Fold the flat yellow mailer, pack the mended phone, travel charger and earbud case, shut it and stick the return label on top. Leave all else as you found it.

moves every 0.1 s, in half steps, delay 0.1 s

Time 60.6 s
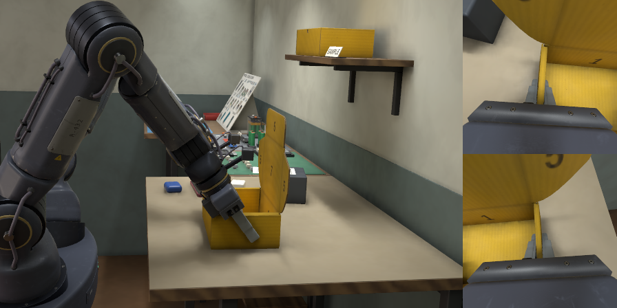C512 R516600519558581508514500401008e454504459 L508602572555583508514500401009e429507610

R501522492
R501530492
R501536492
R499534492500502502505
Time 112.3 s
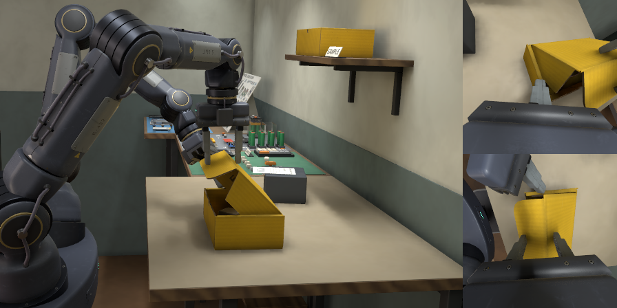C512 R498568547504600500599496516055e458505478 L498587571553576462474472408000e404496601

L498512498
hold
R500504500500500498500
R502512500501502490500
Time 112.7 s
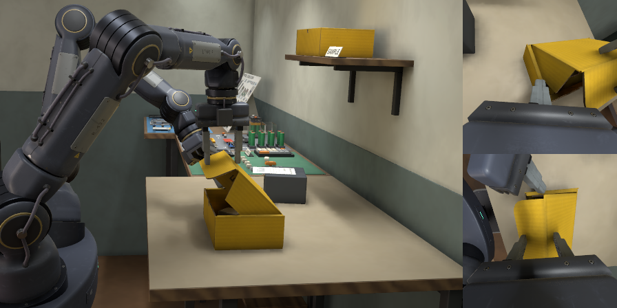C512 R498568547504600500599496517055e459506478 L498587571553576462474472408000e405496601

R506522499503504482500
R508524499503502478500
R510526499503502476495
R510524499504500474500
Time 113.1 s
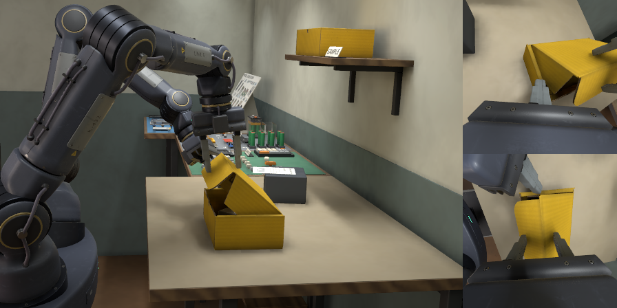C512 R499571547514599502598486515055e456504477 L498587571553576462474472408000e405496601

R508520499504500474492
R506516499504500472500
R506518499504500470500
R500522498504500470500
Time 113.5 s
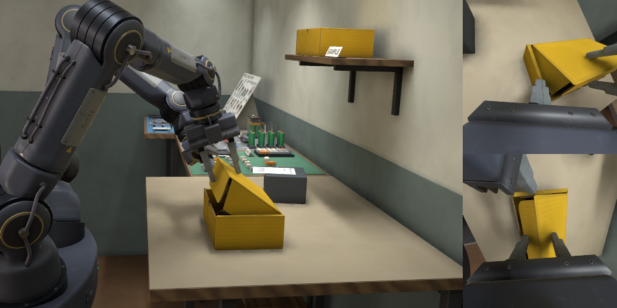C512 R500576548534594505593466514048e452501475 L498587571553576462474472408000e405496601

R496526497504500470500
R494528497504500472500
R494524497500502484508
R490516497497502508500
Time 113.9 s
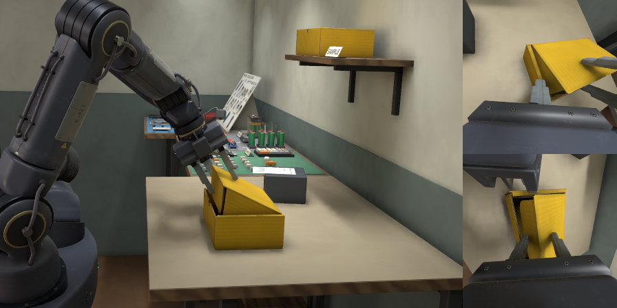C512 R499581547551585508584448513048e447499475 L498587571553576462474472408000e405496601

R486512496496500530519
R482508495494500540500
R482508497495500538500 L496506501504500503528
R484512500495500534500 L494488511
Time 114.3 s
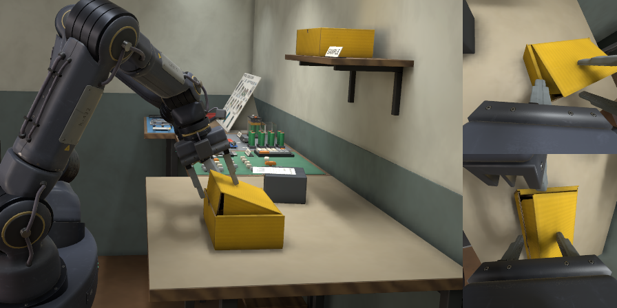C512 R496583547535594505593465514068e450500475 L498587571553576462474472408000e404496601

R486520498498500526500 L492468527502502500500
R488526498 L491448545
R490528499 L491442561
R494528499 L496444570
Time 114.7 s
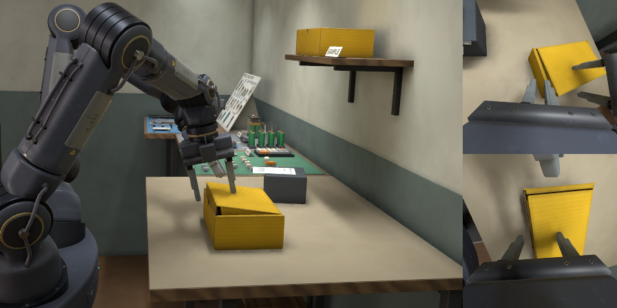C512 R495587547522598503597478514068e454503476 L497580578552576462473472408023e399496601

R498510498 L498452568
R498478498 L498464554
R506448487500500500460 L499476536
R520434460500500500460 L498486516
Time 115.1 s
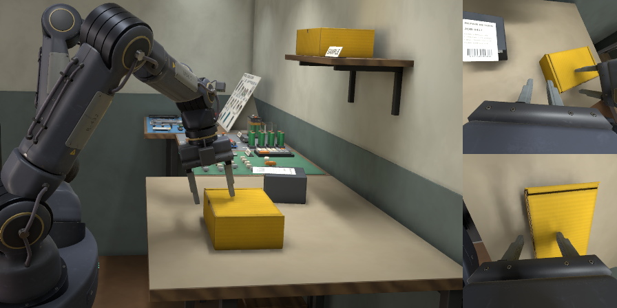C512 R494586546521598503597478514067e455503476 L497571591552576462473472408028e395496601

R536440432500500500460
R547448416 L498498498
R544462419500500500460
R536472434500500500460
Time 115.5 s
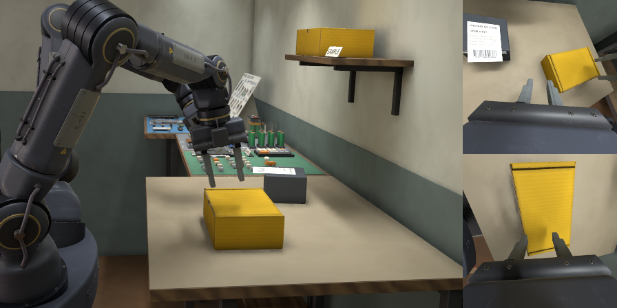C512 R502575533521598503597478514043e450501467 L497570592552576462473472408028e394496601

R522482457498500500464
R511490477
hold
R498500498500500500500
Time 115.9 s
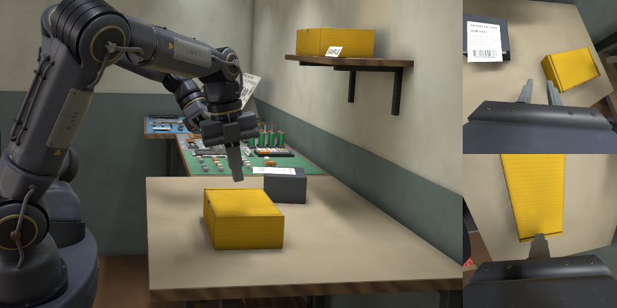C512 R507572525521598503597479515000e448500462 L497570592552576462473472408028e394496601

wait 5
L498500498
hold
hold
L498498498
hold
hold
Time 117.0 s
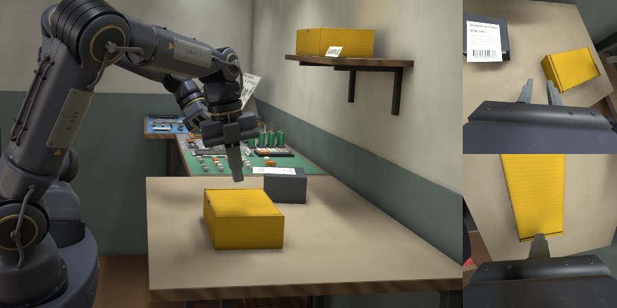C512 R507572525521598503597479515000e448500462 L497570592552577462473472408028e394496601

L500502502502498500500
L502508512508498497500
L506520527517500496500
L510532544525500494500
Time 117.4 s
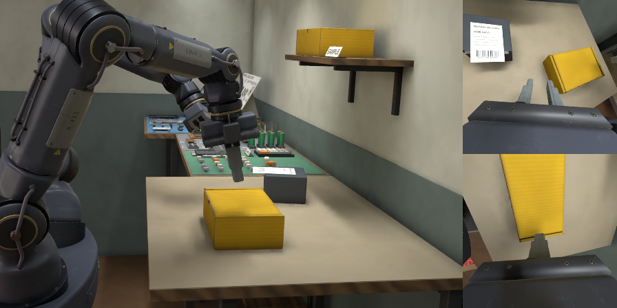C512 R507572525521598503597479515000e448500462 L497571594553577465474476406028e395496601

L511542560534502491500
L512546572542504486500
L514548585551508483500e518504513
L515546591559512482500e519508519
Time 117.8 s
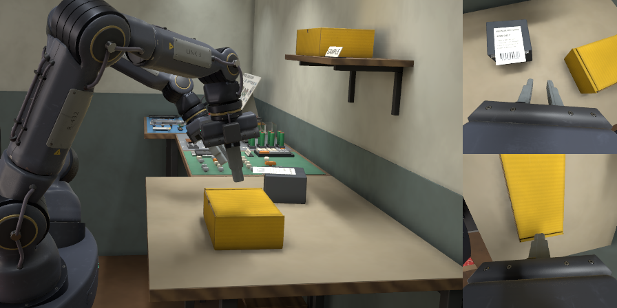C512 R507572525521598503597479515000e448500462 L500580607559580485471503404028e398496602

L515538589561516481500e521508521
L517530579564522479500e521510521
L517522567564526477500
L516512555563532473500
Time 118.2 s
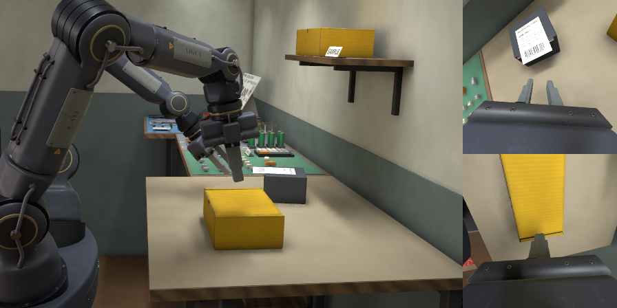C512 R507572525521598503597479515000e448500462 L504588625569572510463547420028e402498606

L515502535559534472500
L511494520555536470500
L510486497551538467500
L504478484543536466500e504518531
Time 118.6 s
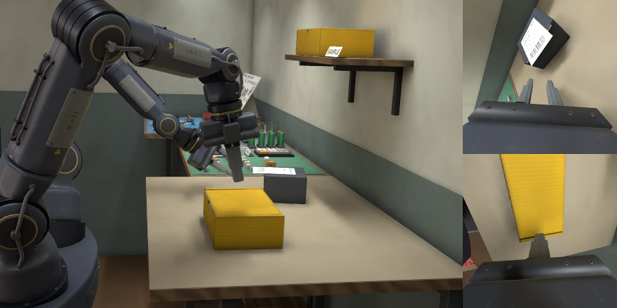C512 R507572525521598503597479515000e448500462 L507589631585550516460581457028e404501612

L498472473537532467500e497518532
L493470467531530466500e493520531
L491468466525526469500e494518525
L489470466520522473500e495516523
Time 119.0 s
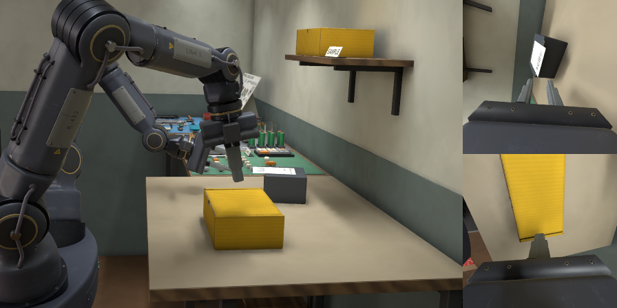C512 R507572525521598503597479515000e448500462 L507584627596529507472595485028e404505618

L486472472516518476500e495512520
L487480478511512481500e496510514
L492488487505506491500e499506508
Le499504504
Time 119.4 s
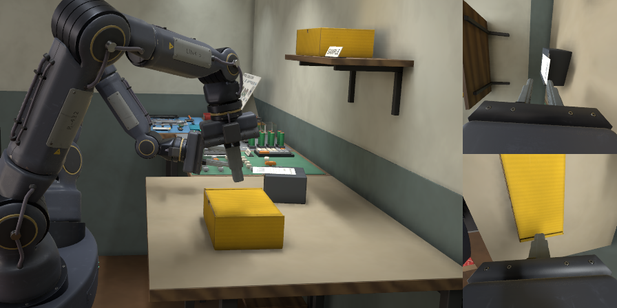C512 R507572525521598503597479515000e448500462 L504579621599511496489599500028e403507622

L498496498500502498500
hold
hold
L525524494500498500500
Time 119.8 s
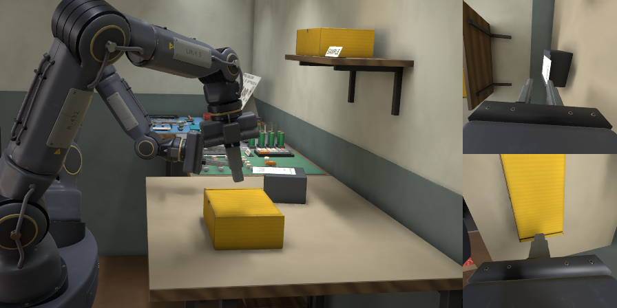C512 R507572525521598503597479515000e448500462 L504579620599510495490599501028e402507622

L554546490500496500492
L568544490500496502500
L566522493500498502472
L549506495
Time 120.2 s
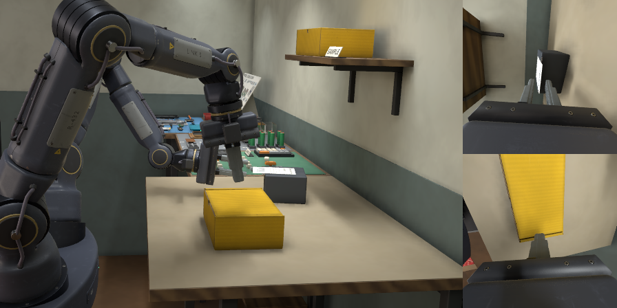C512 R507572525521598503597479515000e448500462 L515586619599511497489599500015e411515630

L535502497
L522500499
hold
hold
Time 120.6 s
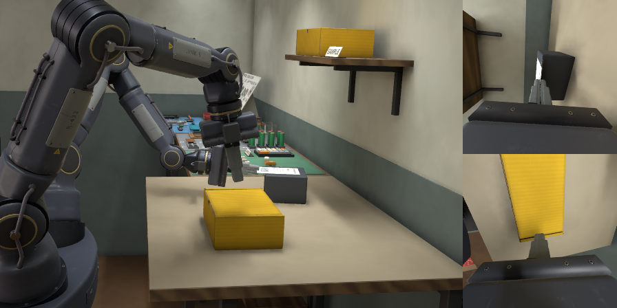C512 R507572525521598503597479515000e448500462 L522587619599510497490599500000e417518631

hold
L492486499
L482466497
L461434488
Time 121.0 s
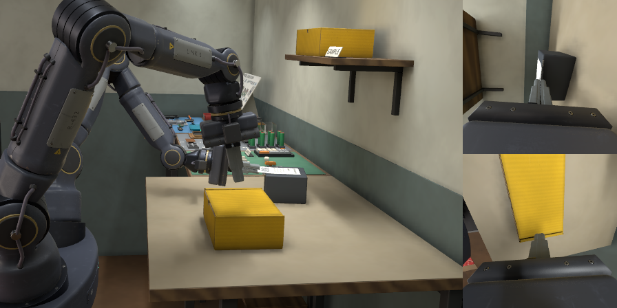C512 R507572525521598503597479514000e448500462 L522585619599511497489599500000e416518631

L445418476
L450434442500496500500
L461466409500494500500
L468486388500492498500
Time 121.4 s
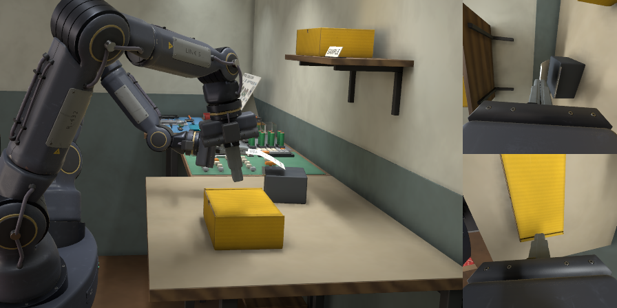C512 R506572525521598503597479515000e448500462 L512572611599511499489599500000e406506619

L471494391500492498500
L471496391500492500500
L471496391500492500500e546504492
L472498389500492500500e566512493
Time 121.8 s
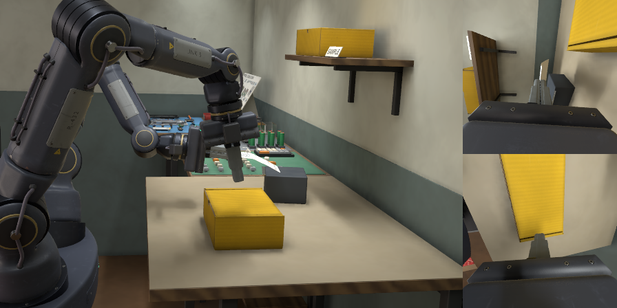C512 R507572525521598503597479515000e448500462 L507571588599510504490599499000e408502613

L473500391500492500500e585516484
L474500387500492500500e606520467
L476502389500492500500e617526448
L484510389500492500500e630536428
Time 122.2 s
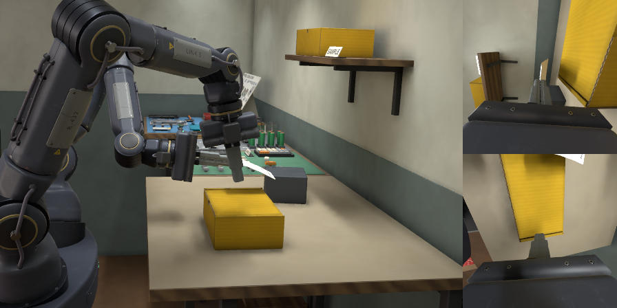C512 R507572525521598503597479515000e448500462 L502571565599510510490599499000e425505610

L491518394500492500500e624542411
L497520411500492500500e599540413
L499516435e565532431
L501508466e532518462
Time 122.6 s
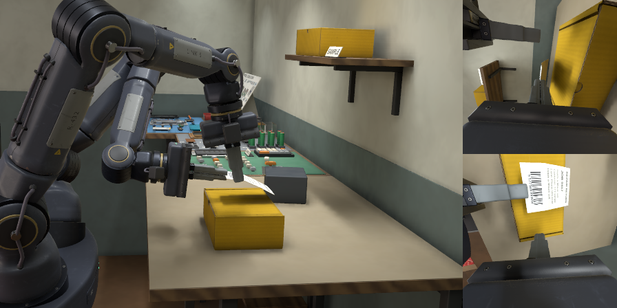C512 R507572525521598503597479515000e448500462 L500574545598511515489599498000e449513594

Le510506489
L498498500
L498498502500500500500
hold
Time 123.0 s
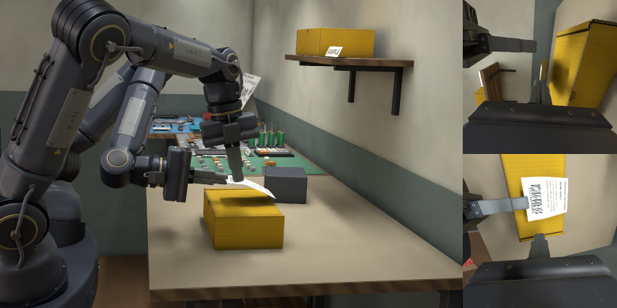C512 R507572525521598503597479515000e448500462 L501575542598511515489599498000e453515589

R500498502 L498502500
R512502518 L496514501
R525508534 L494528501
R539514552 L492532501
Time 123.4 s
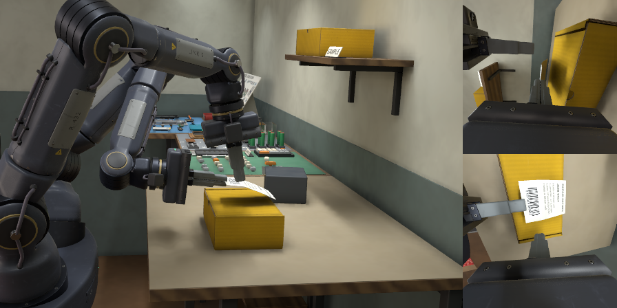C512 R508572527521598503597479515000e449500463 L500577542598511516489599498000e454516588

R545516563 L490528499e518516474
R547524567 L490522499e510506475
R543534565 L492514499e503500478
R527544550 L496506499e500498488
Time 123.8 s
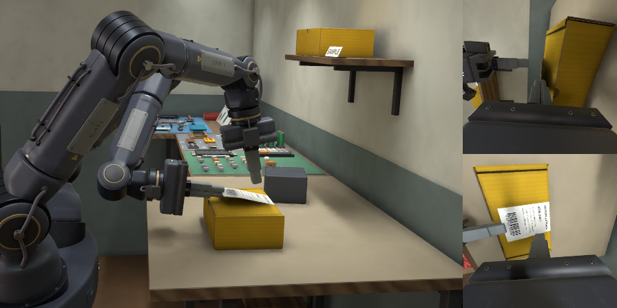C512 R518577540521598503597479515000e460506474 L499583542598511516489599498000e458519583

R510550532
R500546514
R497540504 L498498500500500500514
R498524500 L498496500
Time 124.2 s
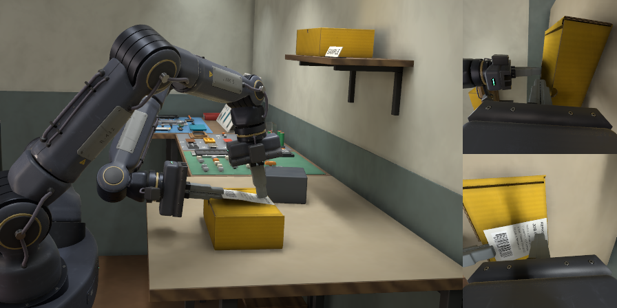C512 R520586546521598503597479515000e465511481 L499583542598511516489599498000e458519582

L498492500e489488494
Le489488492
hold
hold
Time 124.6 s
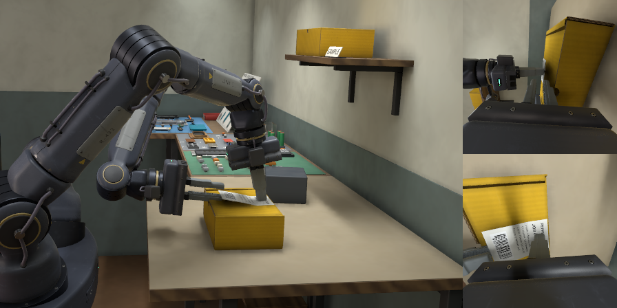C512 R520587546521598503597478514000e466511481 L499582542598511516489599498014e456517581

hold
hold
hold
L473494502500498500500e483480481
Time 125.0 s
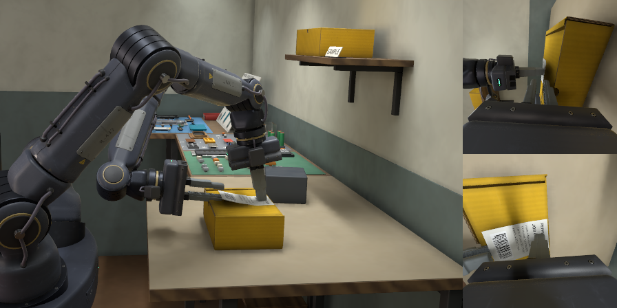C512 R520587546521598503597478514000e466511481 L499582542598511516489599498014e456517581

L454486513500496500500e460460466
L458476551500488500500e442448494
R496506497 L483474592500480500500e441456542
R488492496 L501476615500476500500e444468569
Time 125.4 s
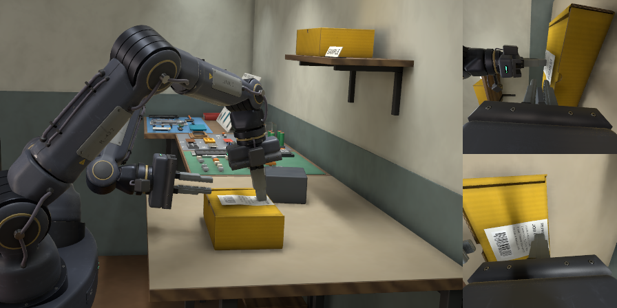C512 R520587546521598503597478514000e466511481 L492579549597511521489599498014e450510578

R477480495 L511482619500474500530e445476573
R453482491 L517484618500474500500e448482567
R437496489 L524488617500474500500e451488562
R451516491 L532490616500474500500
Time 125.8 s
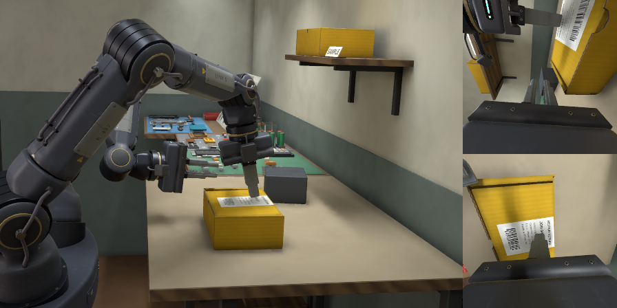C512 R516585545521598503597479515000e463509479 L494576570593511536490599496014e438505592

R480526495 L535492608500476500500
R498518498 L532492587500480500500
R498506498 L524496560500486500500
R490494497 L514498532
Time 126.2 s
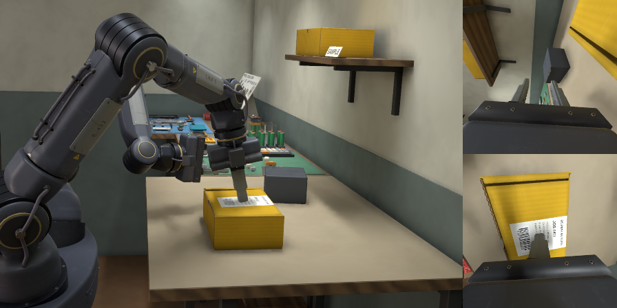C512 R510588544521598503597478515000e461507477 L501574594585511552491599494044e430503601

R479480495 L505498511
R457482492
R445494490
R459514492
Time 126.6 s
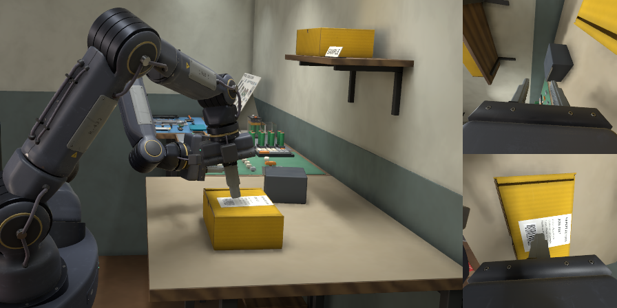C512 R504585543521598503597479514000e458505476 L503574597584511553491599494044e429503602

R484526496e507504497
R498522498
R500504500500500500540
R500482500500500500540
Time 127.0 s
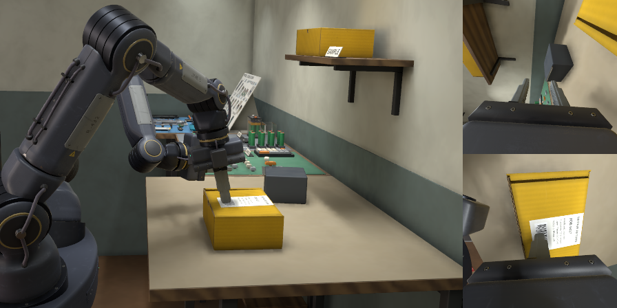C512 R501588542521598503597478515000e457504474 L503574596584511553491599494044e429503602

R501454496500500500540
R504430470500500500540
R506424442500500500540
R510440415500500500532
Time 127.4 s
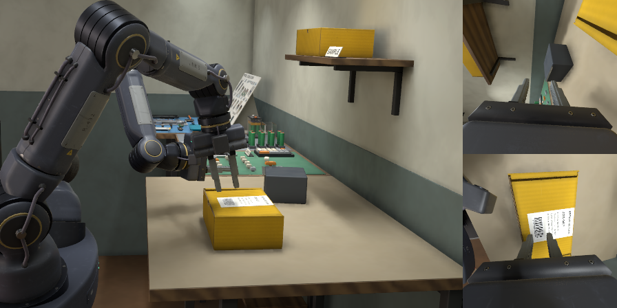C512 R501578539521598503597479515035e454502471 L503574596584511553491599494044e429503602

R511460397
R512474389
R512476387
R512476391
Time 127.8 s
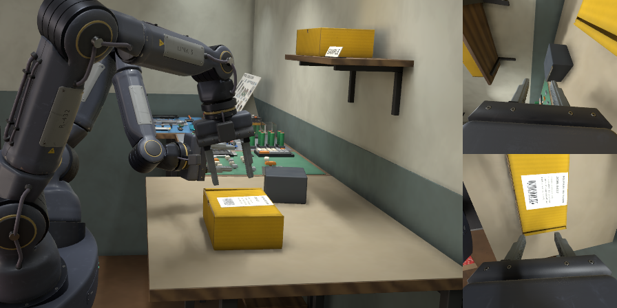C512 R504570518521598503597479515059e444499458 L503574596584511553491599494044e429503602

R511476395
R509480410
R505486436
R503492466
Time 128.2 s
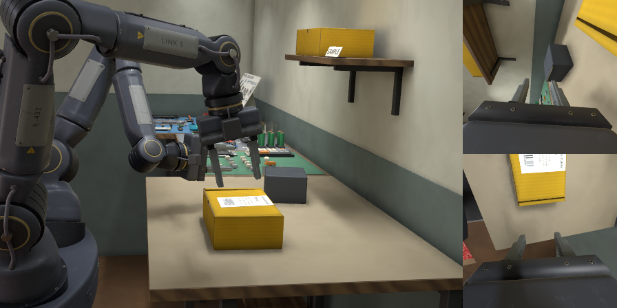C512 R507566498521598503597479515059e434497449 L503574596584511553491599494044e429503602

R500496488
hold
hold
hold
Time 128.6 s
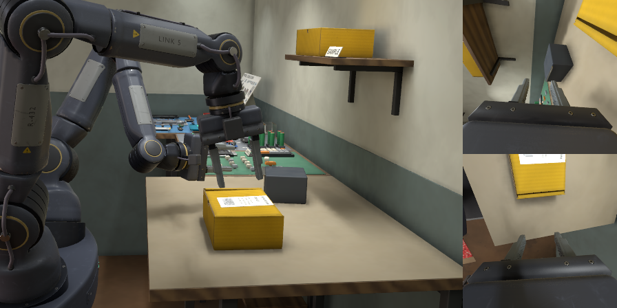C512 R507565495521598503597479515059e432497448 L503574596584511553491599494044e429503602

hold
hold
hold
hold
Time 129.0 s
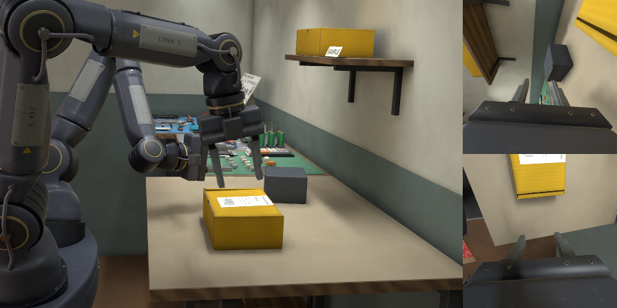C512 R507565495521598503597479515059e432497448 L503574596584511553491599494044e429503602

hold
hold
hold
hold
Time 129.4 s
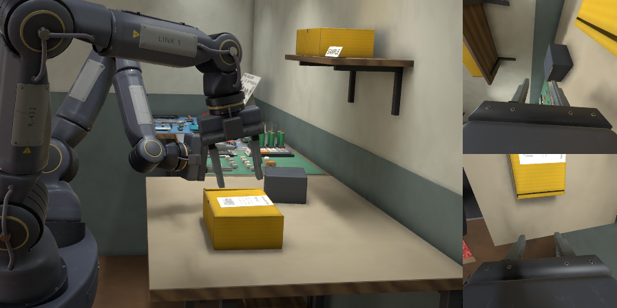C512 R507565495521598503597479515059e432497448 L503574596584511553491599494044e429503602

done
